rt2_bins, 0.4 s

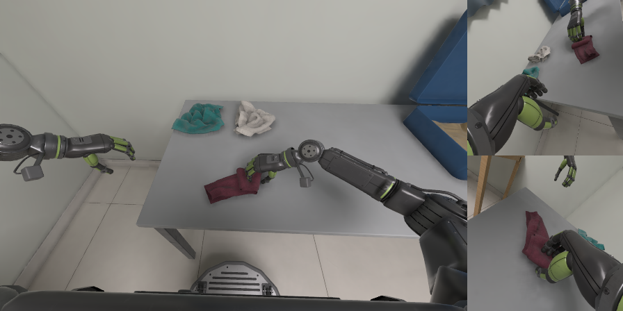R 442 -77 783, 2 21 -98, 11 97 21, 34, tips 15 22 125, 21 71 125, 4 71 125, -13 72 122, -28 74 109. L 419 373 899, 12 -16 -98, -63 75 -20, 60, tips 15 -10 125, 21 -84 126, 4 -84 125, -12 -85 121, -28 -87 109. Base. Head 1 50. Camera 98 4 1332, 64 2 -77, 3 -100 0

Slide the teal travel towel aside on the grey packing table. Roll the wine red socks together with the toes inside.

0 128 128 127 127 128 128 170 128 129 127 128 128 128 128 128 128 128 126 128 128 125 128 128 128 128 128 128 128 95 128 128 128 128 128 128 128 128 128 128 128 128 128 128 128 128 128 128 128 128
